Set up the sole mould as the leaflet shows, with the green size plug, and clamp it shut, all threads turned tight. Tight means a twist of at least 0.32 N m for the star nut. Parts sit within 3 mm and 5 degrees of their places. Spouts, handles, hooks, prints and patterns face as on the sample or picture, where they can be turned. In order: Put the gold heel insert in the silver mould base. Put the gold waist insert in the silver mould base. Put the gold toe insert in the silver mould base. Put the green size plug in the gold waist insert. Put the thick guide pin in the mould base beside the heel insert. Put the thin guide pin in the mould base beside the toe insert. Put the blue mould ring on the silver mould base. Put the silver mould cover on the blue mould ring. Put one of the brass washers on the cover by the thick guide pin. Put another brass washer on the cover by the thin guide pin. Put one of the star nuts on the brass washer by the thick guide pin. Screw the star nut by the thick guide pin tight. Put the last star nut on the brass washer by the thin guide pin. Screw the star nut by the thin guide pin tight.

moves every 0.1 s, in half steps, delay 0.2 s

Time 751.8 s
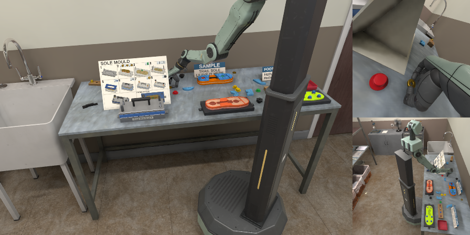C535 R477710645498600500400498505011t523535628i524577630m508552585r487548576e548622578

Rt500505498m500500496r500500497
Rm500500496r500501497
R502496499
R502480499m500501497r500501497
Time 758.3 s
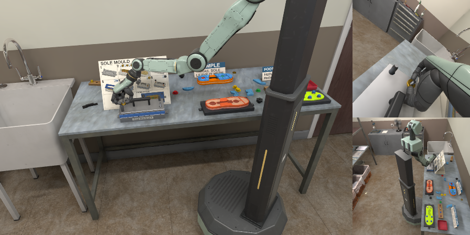C535 R411693566500600499401500489011t522535628i524576630m508554576r487551567e520621547

hold
Rt500499499i500501499
Rt500498500i500501500
Rt500495500i499505500m500500501r500500501
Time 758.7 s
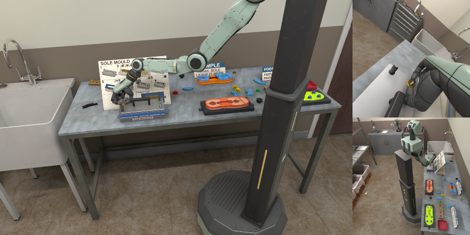C535 R411693566500600499401500489013t522534629i523578631m508554576r487551567e520621547

Rt500494500i499507500m500499506r500498506
Rt500496500m500498509r500499506
Rm500498509r500499507
R501496502m500500507r500499507
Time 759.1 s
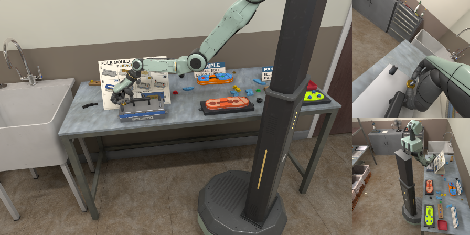C535 R411693566500600499401500489021t522528629i523584630m508553580r487549571e520621547

R501490502
R500482500
R500470500m500500501r500500501
R500466500
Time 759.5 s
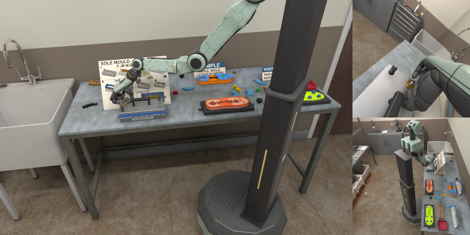C535 R411692566500600499401500489022t522527629i522585630m508552589r487548579e520621547

R500470500
R500480500
hold
hold
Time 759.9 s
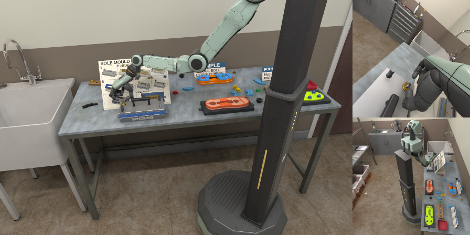C535 R411685566500600499401500489022t522527629i522585630m508552589r487548579e521622546

hold
hold
R507488503500502500500
R517478508500508500500
R542478518498514501500
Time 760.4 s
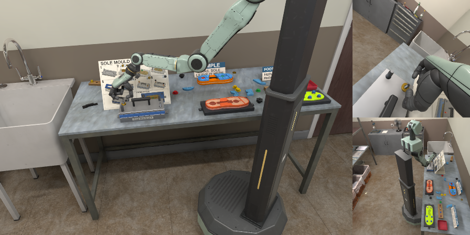C535 R411684566500600499401500489022t522527629i522585630m508552589r487548579e522622546

R567480526498520501500
R585480533500526500500
R594482540500530500500
R598484542500530500500
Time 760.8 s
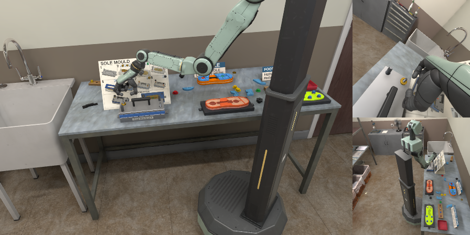C535 R421679570499600498400499501022t522527629i522585630m508552589r487548579e535630544

R598484542500530500500
R598484542500530500500
R598484542500530500500
R598486542502530499500
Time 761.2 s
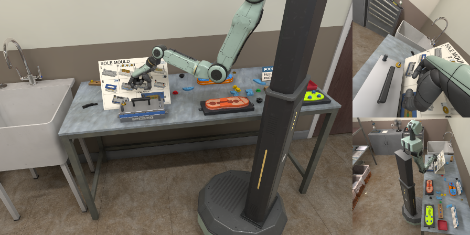C535 R443675579497600499403498524022t522527629i522585630m508552589r487548579e552637540

R598486542502530499500
R600484541502532499500
R600484541502532499500
R598484542502530499500
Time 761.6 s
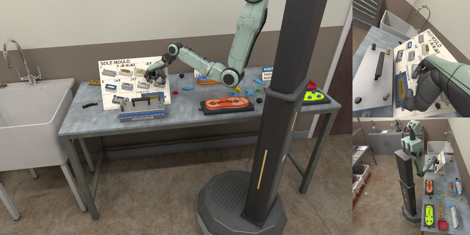C535 R464672589496600500411496546022t522527629i522585630m508552589r487548579e567640534

R598486542500530500500
R598486542502530499500
R598484542502530499500
R598484542502530499500
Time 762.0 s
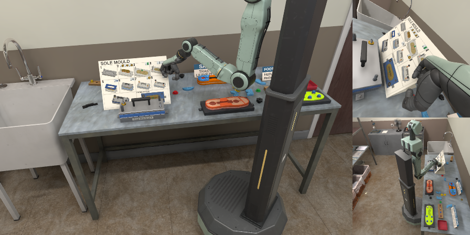C535 R486668598495600501424495565022t522527629i522585630m508552589r487548579e577640527

R598486542502530499500
R597486545502532499500
R596488546501532497500
R595492549501530497500
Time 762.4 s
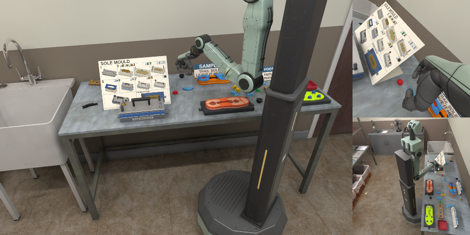C535 R507664607494600503441494580022t522527629i522585630m508552589r487548579e582640520

R595498553502530499500
R591504558503532498500
R588508560502532496500
R586512564501530497500
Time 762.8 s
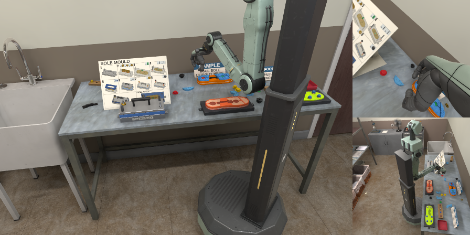C535 R528663618495600505461494592022t522527629i522585630m508552589r487548579e581640517

R583518568501530497500
R579524573501528497500
R575528573501528497500
R572532575501528497500
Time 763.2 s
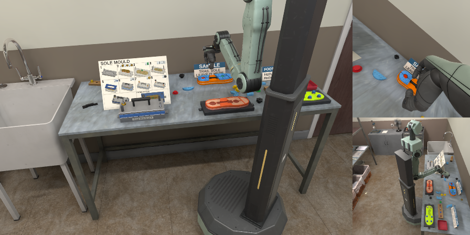C535 R547666632497600505483494598022t522527629i522585630m508552589r487548579e577640523

R568536577498528497500
R567540579498526497500
R564540578501526497500
R562542579501526497500
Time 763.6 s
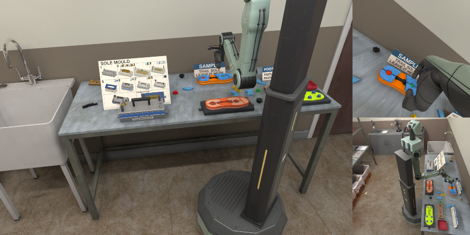C535 R562673648499600504503496600022t522527629i522585630m508552589r487548579e576640535

R562542579499526498500
R562540579499526498500
R562540579501526497500
R562542579502526499500
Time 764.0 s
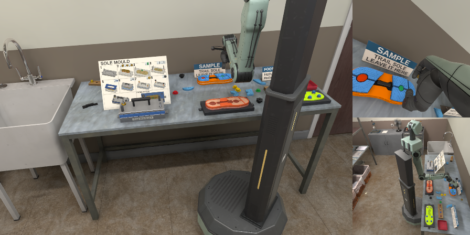C535 R576682665500600502522498597022t522527629i522585630m508552589r487548579e576638550

R561542577500524500500
R558540572499522498500
R555538567501522497500
R548536560502520499500
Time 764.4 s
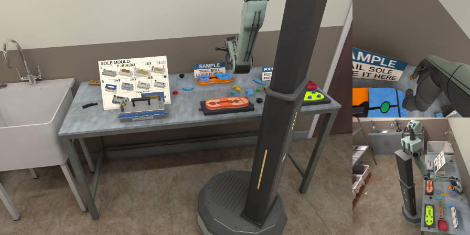C535 R589691682500600501540499592022t522527629i522585630m508552589r487548579e578632568

R541536552500516500500
R532534543500514500500
R521532525
R508530509501504497500
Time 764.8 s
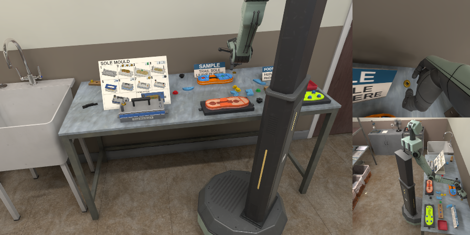C535 R599700694500600500552500585022t522527629i522585630m508552589r487548579e581623584

R501518502
R498504501502500499500
hold
hold
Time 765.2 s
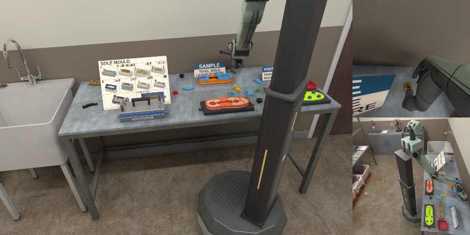C535 R601704697501600500555500584022t522527629i522585630m508552589r487548579e581621587

R502506499
R502512499
R499520498
R499524498
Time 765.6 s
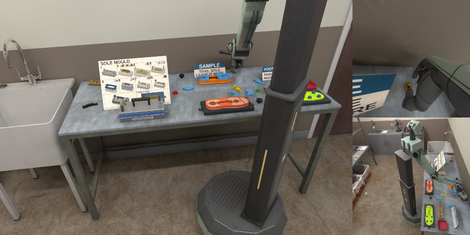C535 R601706696501600500555499584022t522527629i522585630m508552589r487548579e581620587

R499520498
R500514500503500501500
hold
R499504498500500500500
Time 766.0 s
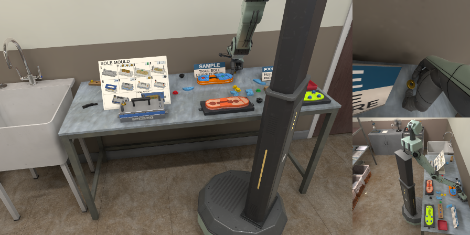C535 R601710696501600501555499584022t522527629i522585630m508552589r487548579e582619589

R499504498
hold
Rt500502500i500499501
Rt500505500i500496501
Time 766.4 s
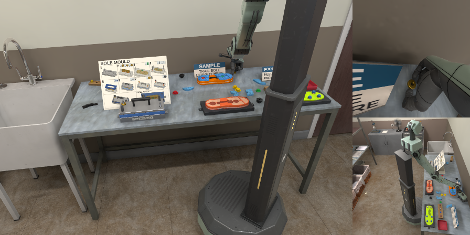C535 R601710696501600501555498584022t522528628i523585630m508552589r487548579e582619589

hold
Ri500495500
Rt500502500i500495500
hold
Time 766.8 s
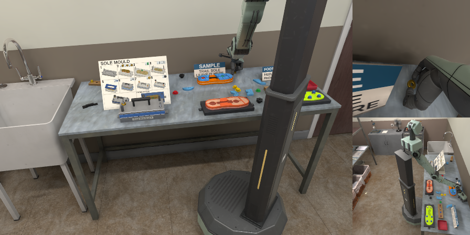C535 R601710697501600502555498584015t522532629i523581630m508552589r487548579e582619589

Rt500502500i500496500
Rt500503500i500500501
Rt500499500i500499500
Rt500501499i500497499m500500498r500501498
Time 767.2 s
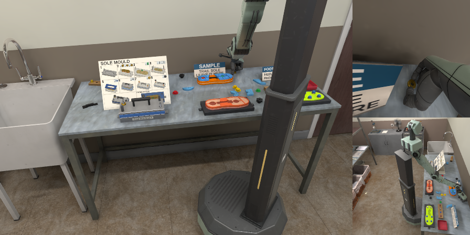C535 R601710696501600502555498584012t522534629i523578630m508552589r487548579e582619589

Rt501503498i501495498m500500496r500500496
hold
Rt501505499i501494499m500500496r500500497
Rm500500496r500500497
Rm500500496r500500497
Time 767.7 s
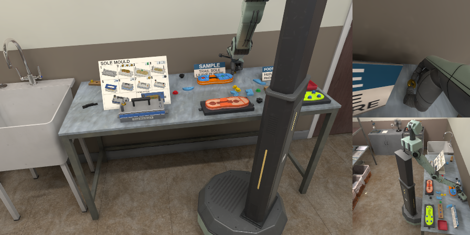C535 R601710696501600501555498584011t523534628i524577630m508552585r487548576e582619589

Rt500505498m500500496r500501497
Rm500500496r500501497
R501502497
R501490497m500501497r500501497
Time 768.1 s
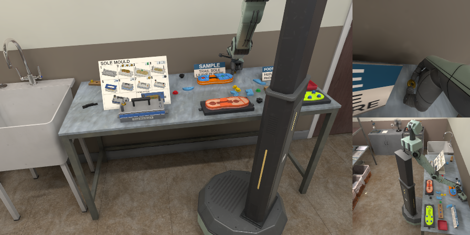C535 R601710696501600502555498584011t523535628i524576630m508553580r487549572e582619589

R499472498
R500446500500502500500
R497428495i501494497m500501499r499502499
R481432481
